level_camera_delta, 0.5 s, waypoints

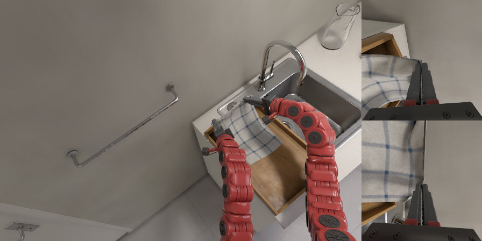R 125 847 571, -68 42 60, -21 -89 39, 2. L -20 846 471, -21 46 86, -33 -86 38, 3. Camera 1924, -17 85 50, 98 20 0

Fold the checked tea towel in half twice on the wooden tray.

R517468475500494501498 L517469475498499506498
